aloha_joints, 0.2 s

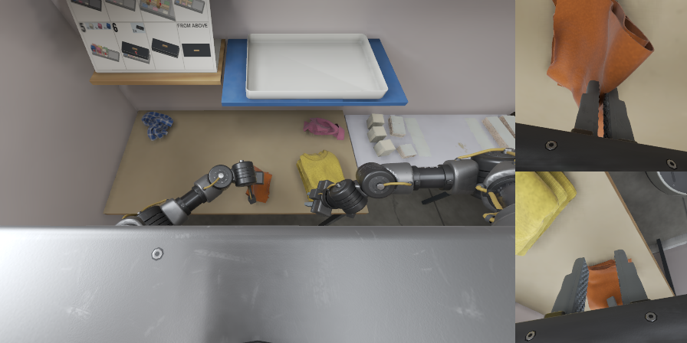R joints 51 46 -104 122 -34 -50 65, 341 -194 911, 26 26 -93, -93 34 -16, 30. L joints 18 7 -50 84 -28 -72 76, 450 22 838, 30 -10 -95, 6 99 -9, 7. Torso joints 942. Base. Head 0 64. Camera 113 0 1617, 44 0 -90, 0 -100 0
[0.308, 0.127, -0.873, 1.472, -0.487, -1.256, 1.319, 0.07, 0.892, 0.811, -1.817, 2.135, -0.595, -0.866, 1.131, 0.27, 0.942, 0.000, 0.000, 0.000, 0.001, 1.116]

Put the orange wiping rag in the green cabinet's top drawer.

[0.322, 0.153, -0.955, 1.555, -0.419, -1.306, 1.346, 0.06, 0.892, 0.810, -1.817, 2.135, -0.596, -0.866, 1.131, 0.27, 0.942, 0.000, 0.000, 0.000, 0.001, 1.115]
